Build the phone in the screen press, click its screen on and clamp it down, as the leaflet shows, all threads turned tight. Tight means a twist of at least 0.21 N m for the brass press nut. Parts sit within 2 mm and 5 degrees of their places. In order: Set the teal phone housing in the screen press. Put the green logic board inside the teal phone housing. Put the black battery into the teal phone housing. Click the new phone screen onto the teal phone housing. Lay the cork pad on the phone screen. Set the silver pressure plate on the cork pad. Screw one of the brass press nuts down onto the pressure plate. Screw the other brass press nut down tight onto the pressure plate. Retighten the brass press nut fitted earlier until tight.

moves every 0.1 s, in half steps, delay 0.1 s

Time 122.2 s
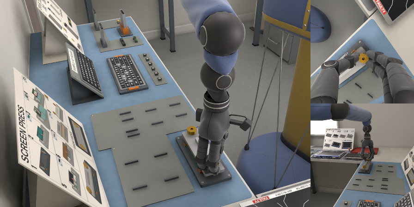C535 R529660411500600500438500422018t500480676i515521678m485521678e517560518

R504498498500590500500
R503498499501564503500e508490488
R503498499501528503500
R502498501500506500500
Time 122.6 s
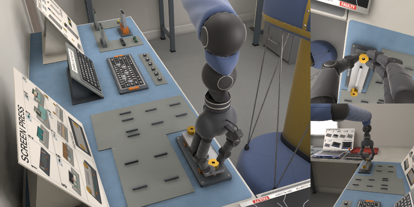C535 R530660411499600500409499458018t500480676i515521678m485521678e518559517

hold
Rt500509497m500493498
R502498501500498500500t500504499i500496499m500497499
R502496501500496500500t500499500i500501500m500501500e503488495
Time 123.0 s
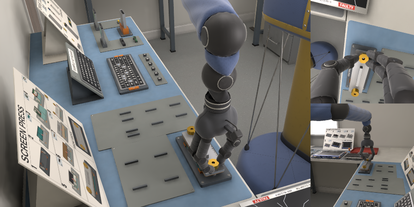C535 R530660411500600500409500458019t500480676i515521678m485520678e518559517

R502490501500468500500t500498500i500502500m500502500e502472497
R501484503500430500500t500497500i500503500m500503500e505466496
R499482504500408500500
R501486503500400500500
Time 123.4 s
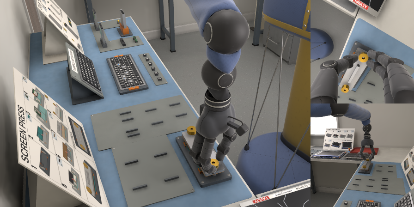C535 R529657411500600500437500422025t500477676i515524678m485524678e518552517

R499494502500400500500t500499500
R499496502500400500500t500498500e507470497
R499496502501400498500
R499496502501400498500e515466491
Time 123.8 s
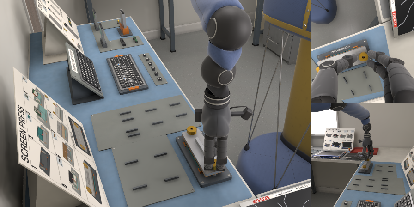C535 R529657412500600500508500400027t500475676i515524678m485524678e519545517

R498498499500398500500
R500498500500400500500
R501496498500400500500e518466490
R498496499498396499500
